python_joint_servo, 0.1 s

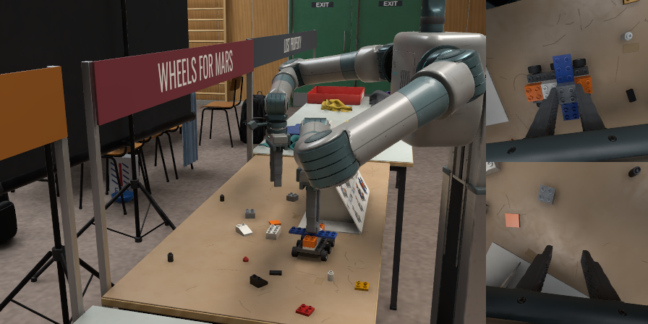R joints 78 52 -99 128 -107 80 -109, 453 -239 102, 0 0 -100, 12 -99 0, 51. L joints 69 36 -95 135 66 -90 78, 386 125 85, 0 0 -100, 38 93 0, 30. Torso joints 736. Base. Camera 612 1474 623, -3 -97 -26, -100 3 -1
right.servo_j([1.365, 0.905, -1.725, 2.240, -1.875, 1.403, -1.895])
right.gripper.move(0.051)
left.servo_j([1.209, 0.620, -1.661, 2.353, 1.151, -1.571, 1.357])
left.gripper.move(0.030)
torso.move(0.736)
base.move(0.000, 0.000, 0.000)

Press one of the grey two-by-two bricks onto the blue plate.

right.servo_j([1.366, 0.904, -1.725, 2.238, -1.872, 1.404, -1.896])
left.servo_j([1.193, 0.622, -1.676, 2.340, 1.123, -1.557, 1.351])
left.gripper.move(0.000)
